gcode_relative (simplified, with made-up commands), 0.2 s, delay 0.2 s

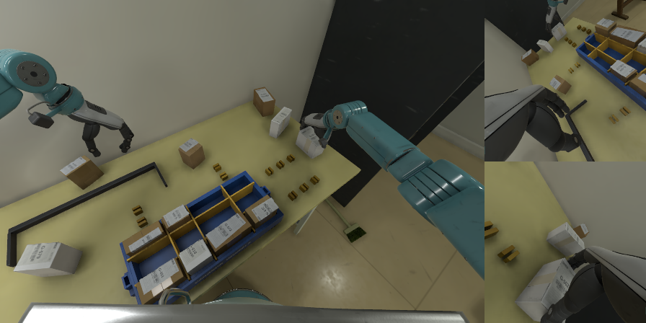R 676 -263 73, 15 -23 -96, 85 53 0, 96, tips 14 -10 124, 21 104 124, 4 103 125. L 469 359 216, -22 26 -94, -61 72 34, 46, tips 15 -16 124, 21 -77 125, 4 -77 125. Base. Head 1 52. Camera 125 1 611, 62 1 -79, 2 -100 0

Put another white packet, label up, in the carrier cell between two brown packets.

T1 G91 G1 X-0.4 Y0.0 Z19.1 A0.0 B0.0 C0.0 S81.0
T1 M100 (thumb) 0.0 3.0 -0.4
T1 M100 (index) 0.0 -3.0 0.5
T1 M100 (middle) 0.0 -2.9 -1.1
T2 G91 G1 X0.0 Y0.0 Z0.0 A0.0 B0.0 C0.0 S46.3
